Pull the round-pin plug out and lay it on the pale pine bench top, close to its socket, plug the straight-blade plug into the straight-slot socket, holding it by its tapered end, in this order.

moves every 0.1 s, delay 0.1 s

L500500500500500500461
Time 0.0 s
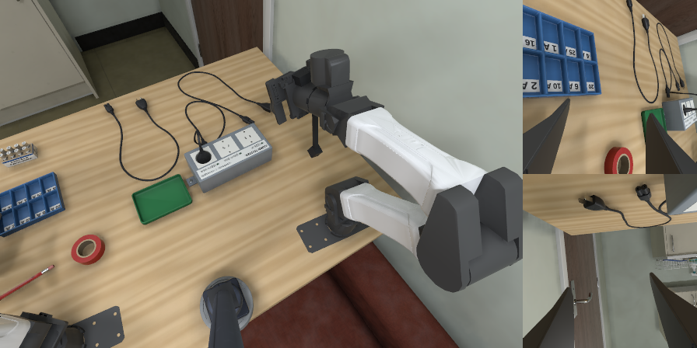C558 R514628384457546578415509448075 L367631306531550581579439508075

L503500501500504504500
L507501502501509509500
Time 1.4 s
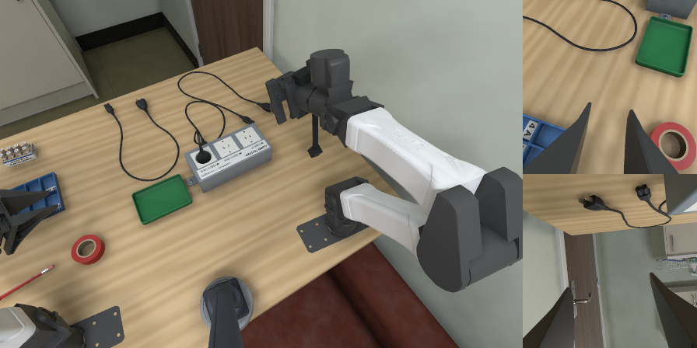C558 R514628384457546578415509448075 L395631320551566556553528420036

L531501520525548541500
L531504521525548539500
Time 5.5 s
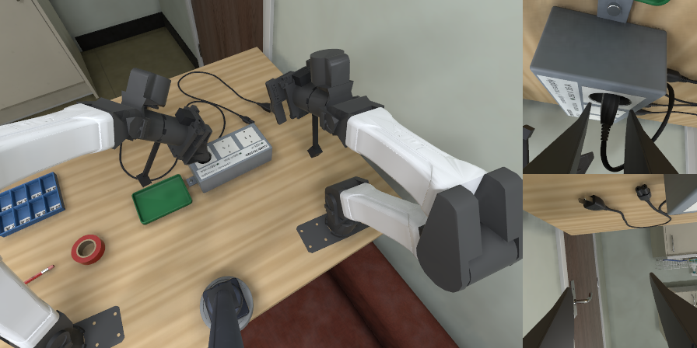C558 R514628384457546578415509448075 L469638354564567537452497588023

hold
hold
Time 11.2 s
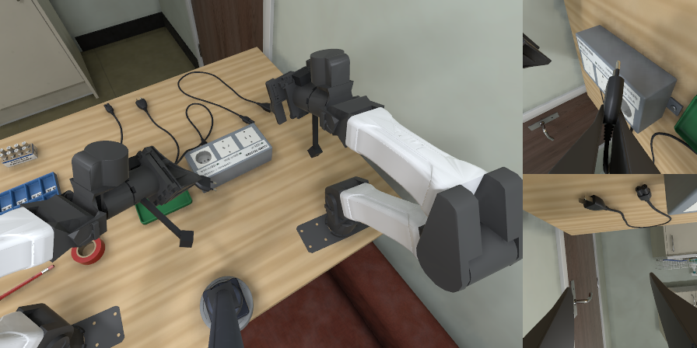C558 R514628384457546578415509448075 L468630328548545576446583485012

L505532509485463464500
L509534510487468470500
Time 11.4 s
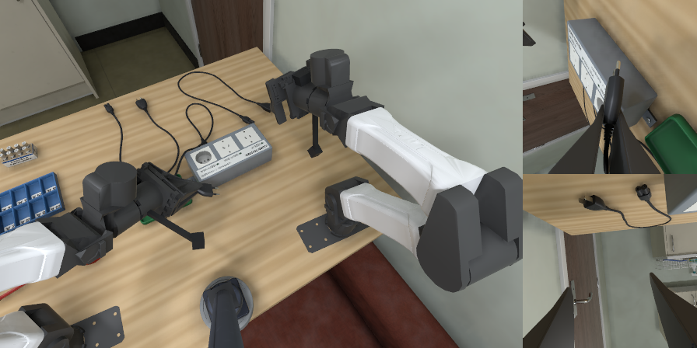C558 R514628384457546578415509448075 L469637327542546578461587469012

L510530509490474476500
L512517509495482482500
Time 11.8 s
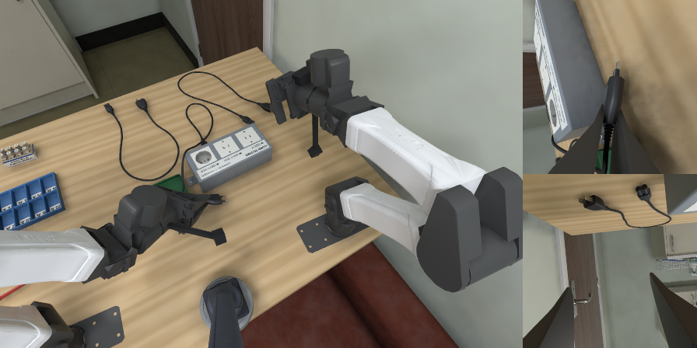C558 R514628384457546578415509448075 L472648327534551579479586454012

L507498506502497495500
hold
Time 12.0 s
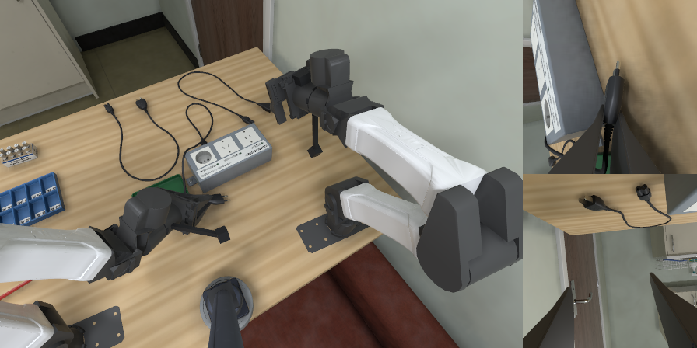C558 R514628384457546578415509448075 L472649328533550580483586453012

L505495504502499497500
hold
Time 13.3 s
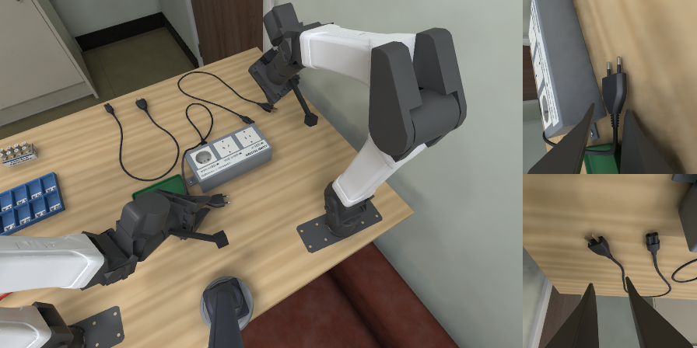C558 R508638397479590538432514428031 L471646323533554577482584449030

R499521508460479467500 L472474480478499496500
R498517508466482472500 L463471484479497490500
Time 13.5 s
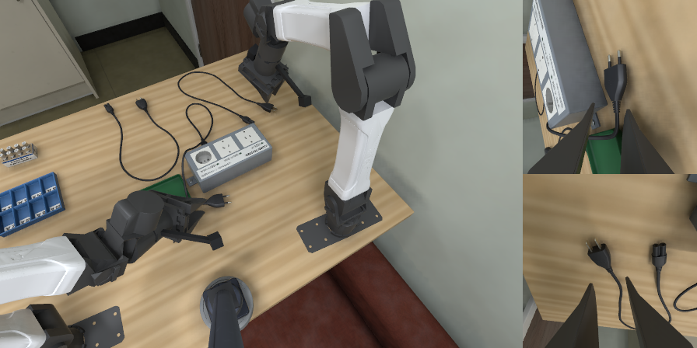C558 R505642402491598519441510420031 L469641321533558574483581444030

R498515508475486480500 L449480486481495487500
R497511509484490486500 L441490485484495486500
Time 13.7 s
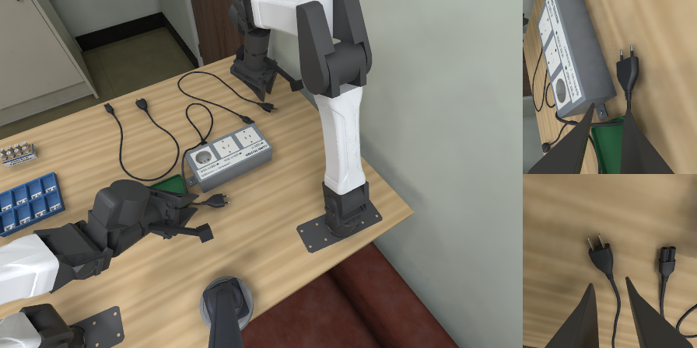C558 R502645406501600505449505414031 L463634321534560572490579439030

R499507504 L441494488487494485500
L447497490491494486500
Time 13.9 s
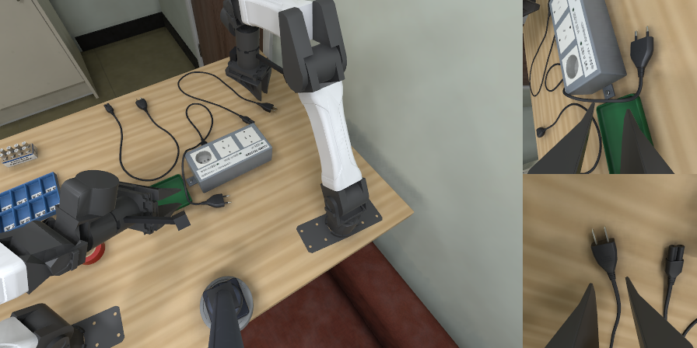C558 R501647409506600499452502412031 L452630322534560572500577436030

R503502496 L460502491493495490500
L472502493495496493500
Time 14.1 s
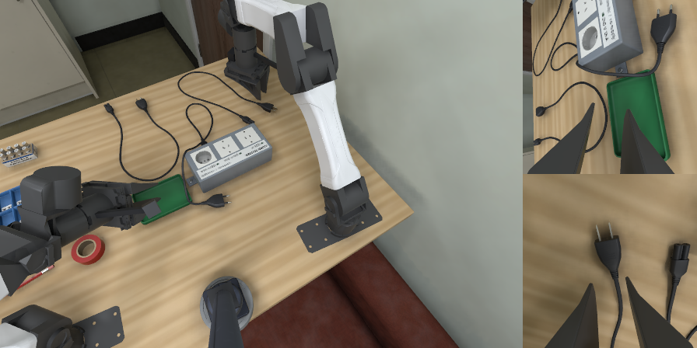C558 R501647409508600497453501412031 L442628323532560574510575435030

L485503494
L494504494497501497500
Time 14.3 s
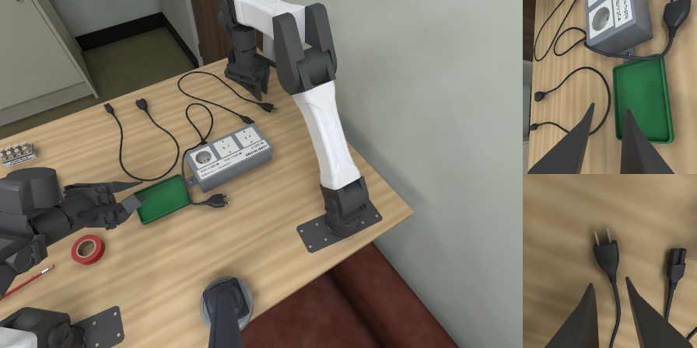C558 R502647409509600496454500411031 L438627323532559574514574435030

hold
hold
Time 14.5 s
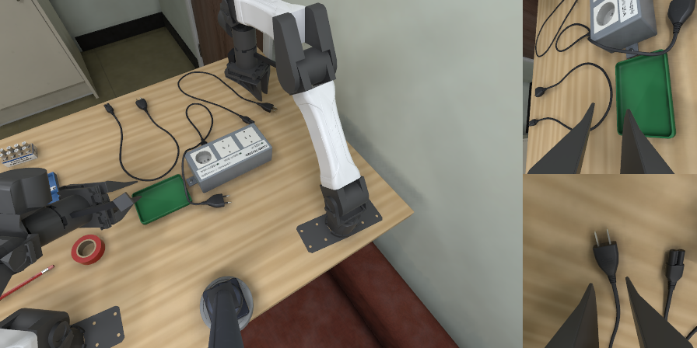C558 R502647408509600495454500411031 L437627323532559574516574434030

R500509501500500496500
R501513501500501493500
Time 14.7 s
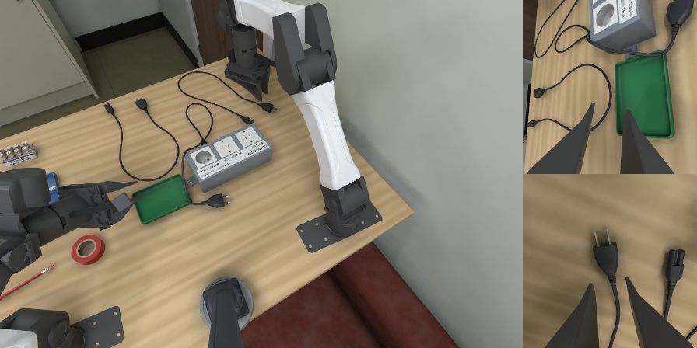C558 R502647408509600495454500411031 L437627323533559574515574434030

R500521500500501490500
R499527499499501488500
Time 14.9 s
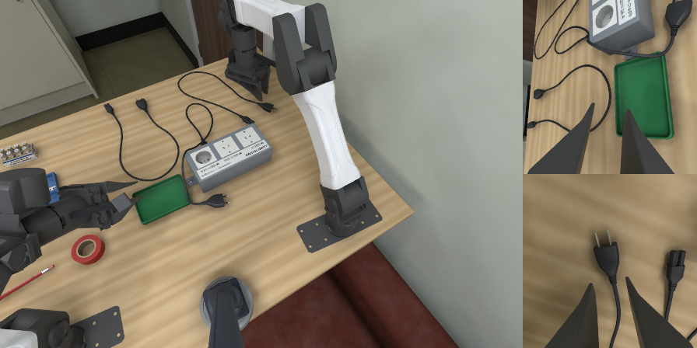C558 R502647408511599495454501411031 L437627323533559573515573434030

R496529501500500490500
R495526504
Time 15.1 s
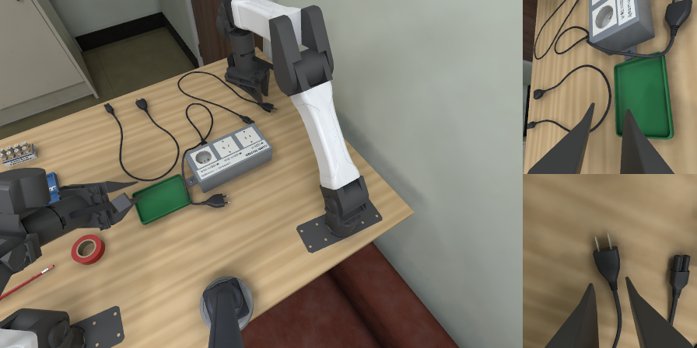C558 R502651408516599494454502411031 L437627323533559573515573434030

R497521503501500495500
R499516501500500497500
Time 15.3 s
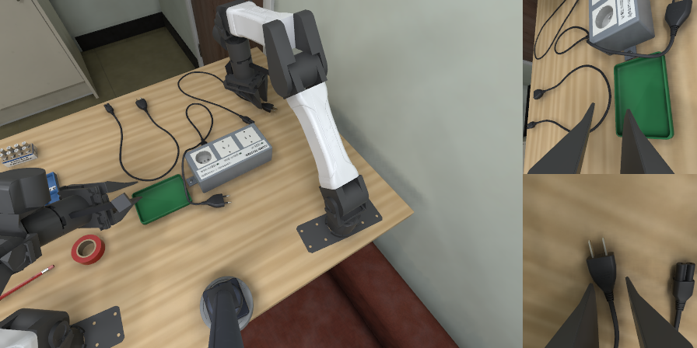C558 R502655407519598493454503411031 L437627323534559573515573434030

R500512500
hold
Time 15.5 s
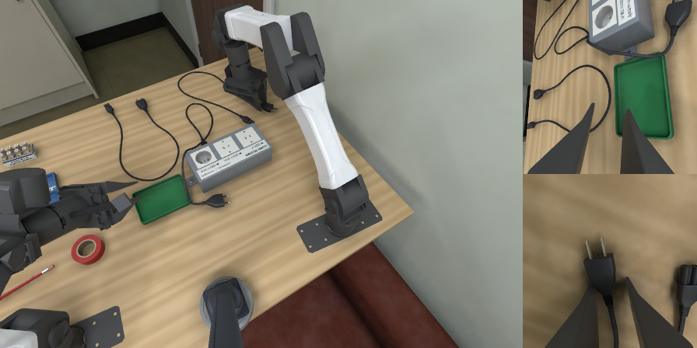C558 R502656408520598493454503411031 L437627323534559573515573434030

hold
hold
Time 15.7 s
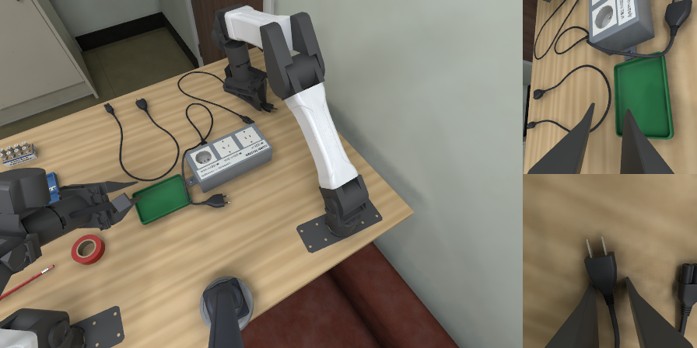C558 R501656408519598494454504411031 L437627323534559573515573434030

R501509497499500497497
R501509497499500497496
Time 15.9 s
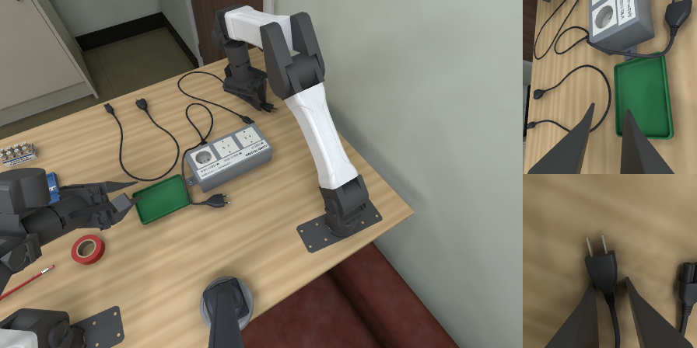C558 R501656408519598494454504411031 L437627323534559573515573434030

hold
R501509497498500497497
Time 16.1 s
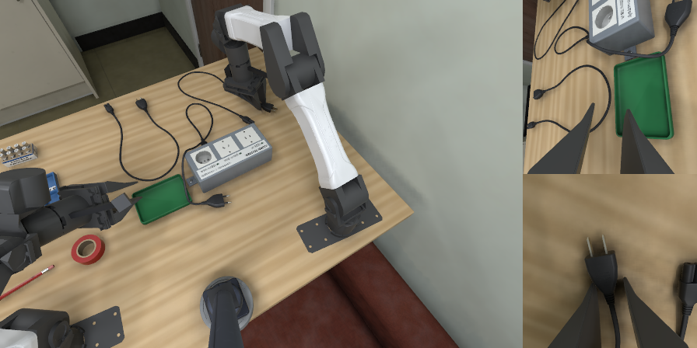C558 R501656408520598494454504411027 L437627323533559573515573434030

hold
R501509497498500498497
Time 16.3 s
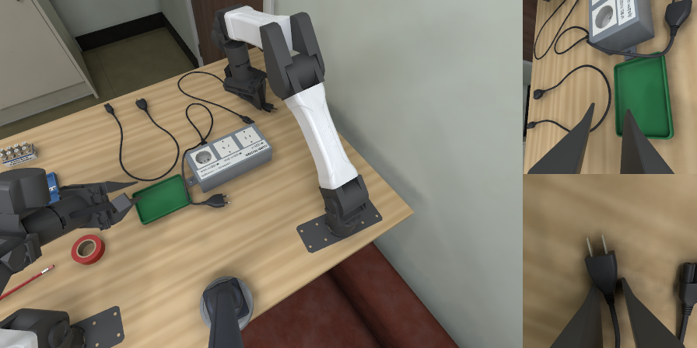C558 R501656408520598494454504411024 L437627323533559573515573434030

hold
R501509497498500498497
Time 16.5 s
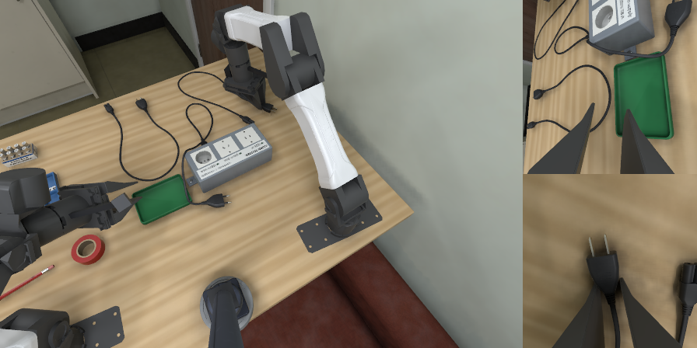C558 R501656408520598494454504411021 L437627323533559573515573434030

hold
R501509497499500498497
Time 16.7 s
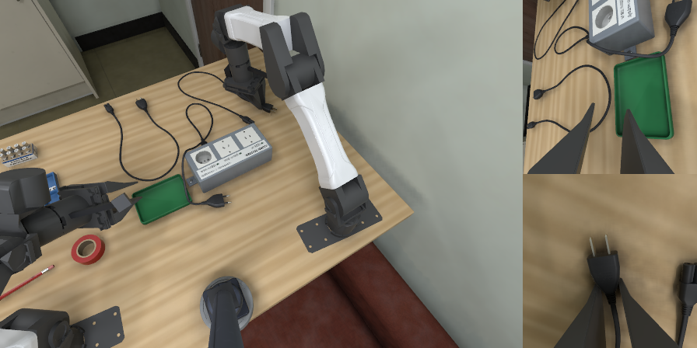C558 R501656408520598494454504411018 L437627323533559573515573434030

hold
hold
R501509497498500498496
R501509497498500498508
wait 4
R499501499502503502500
R497492500505506506500
R494485499509509511500
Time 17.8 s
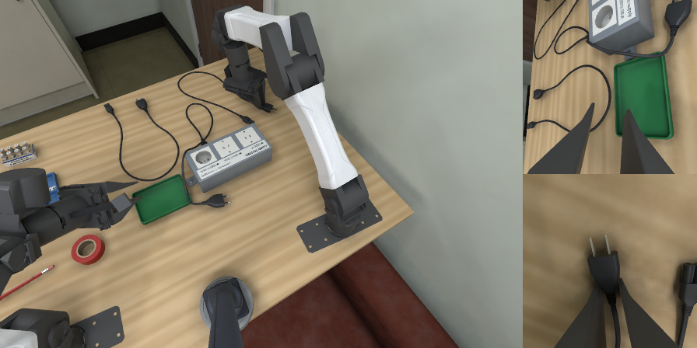C558 R501656408520598494454504411018 L437627323533559573515573434030

R489476496513512515500
R483462490517515519500
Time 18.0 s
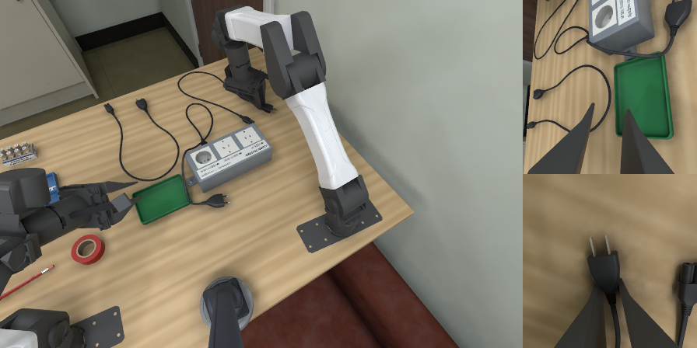C558 R501656407517598496451505413018 L437627323533559573515573434030

R478448485521517523500
R476438479524519525500
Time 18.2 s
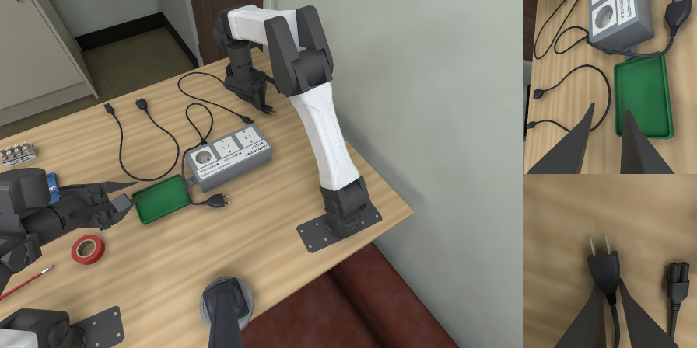C558 R501652405511599501446507416018 L437627323533559573515573434030

R476436474525521527500
R474442471527522527500
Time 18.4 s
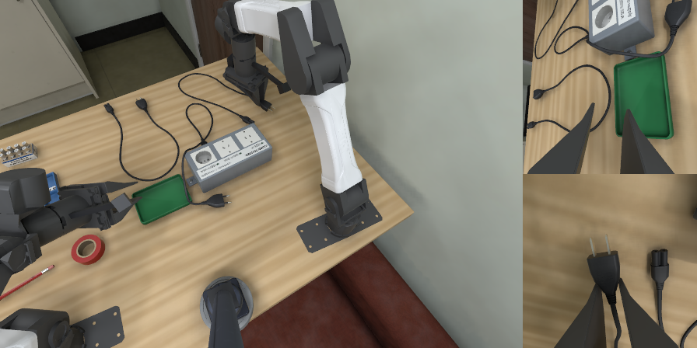C558 R499645402503600509440509420018 L437627323533559573515573434030

R474452470529524527500
R475466466529525527500
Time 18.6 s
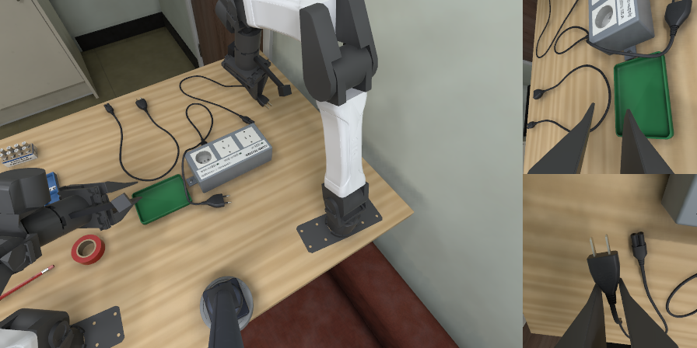C558 R496634396491597525431512429018 L437627323533559573515573434030

R477479463528526527500
R480490461525524525500
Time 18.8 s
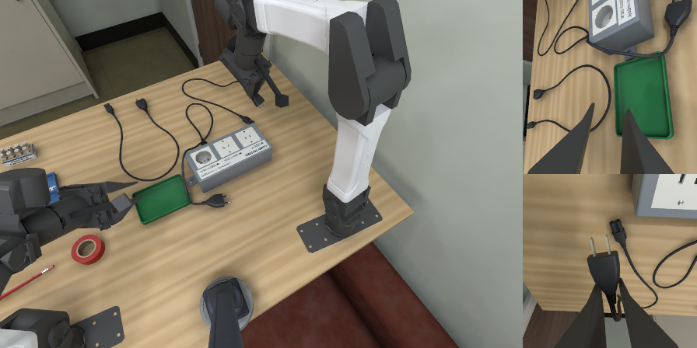C558 R494629389483591537424512437018 L437627323533559573515573434030

R484497463522520522500
R488500472
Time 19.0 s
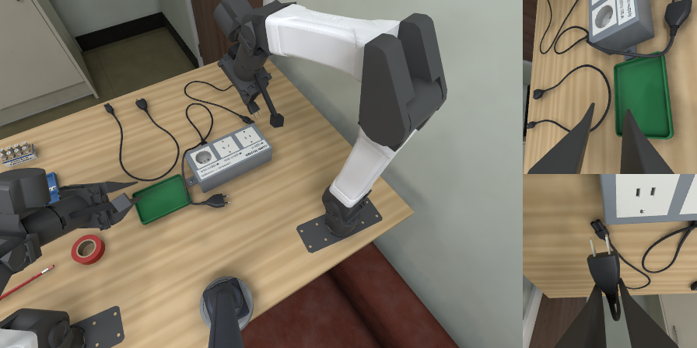C558 R492629380478585548418510444018 L437627323533559573515573434030

R492501480512510511500
R495500490
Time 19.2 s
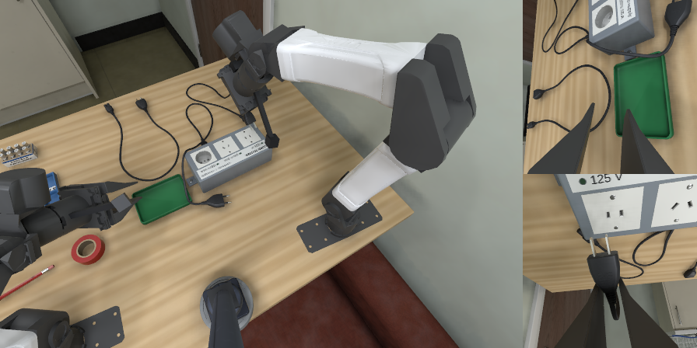C558 R490630374474580554415508449018 L437627323533559573515573434030

hold
hold
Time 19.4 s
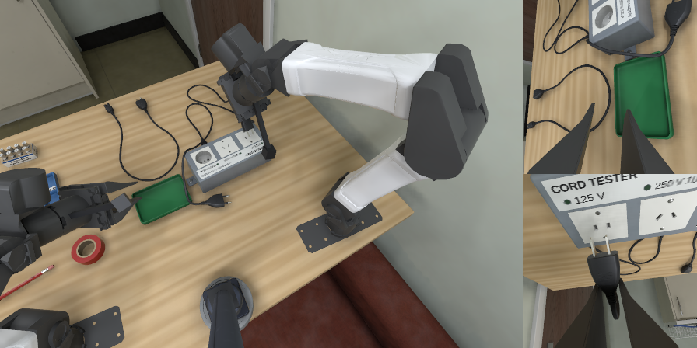C558 R489630372474578557413507451018 L437627323533559573515573434030

hold
hold
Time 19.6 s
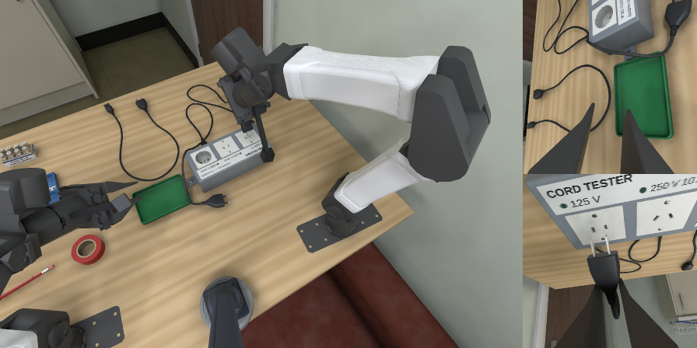C558 R489630372474577558413507452018 L437627323533559573515573434030

hold
R497497505506502504500
